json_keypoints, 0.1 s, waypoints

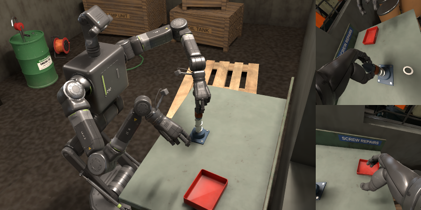R 500 -154 240, 14 38 -91, 94 -34 0, 65, tips 15 7 124, 23 87 126, 6 87 125, -10 40 66, -21 39 60. L 478 127 188, -1 0 -100, -54 84 1, 28, tips 17 -25 124, 25 -68 125, 5 -69 124, -10 -42 56, -22 -42 51. Base. Camera 870 -956 1072, -40 70 -59, 89 44 -8
{"right": {"points": [483.0, -199.9, 350.2, 460.0, -139.6, 240.4, 540.0, -168.8, 240.6], "thumb": [15.0, 6.8, 124.4], "index": [23.5, 86.8, 125.5], "middle": [6.0, 87.1, 125.4], "ring": [-9.7, 40.2, 66.1], "little": [-21.2, 39.0, 59.6]}, "left": {"points": [478.6, 126.9, 308.4, 464.8, 147.2, 188.5, 490.6, 106.9, 188.2], "thumb": [16.8, -25.5, 123.8], "index": [24.8, -68.0, 125.4], "middle": [5.2, -68.6, 124.4], "ring": [-10.0, -42.2, 55.9], "little": [-22.0, -41.6, 50.9]}, "base": [0.0, 0.0, 0.000]}

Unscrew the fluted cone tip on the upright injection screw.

{"right": {"points": [483.2, -199.8, 350.0, 459.9, -139.4, 240.3, 540.4, -168.9, 240.4], "thumb": [15.0, 6.2, 124.4], "index": [23.4, 87.3, 125.6], "middle": [6.0, 86.9, 125.3], "ring": [-9.7, 40.3, 66.1], "little": [-20.7, 39.0, 60.0]}, "left": {"points": [481.4, 127.1, 308.4, 469.5, 139.3, 188.5, 491.4, 115.3, 188.3], "thumb": [19.8, -55.6, 112.8], "index": [20.9, -49.0, 119.5], "middle": [5.5, -56.8, 120.6], "ring": [-10.1, -43.3, 55.6], "little": [-21.6, -41.7, 50.7]}, "base": [-0.3, 0.3, 0.000]}
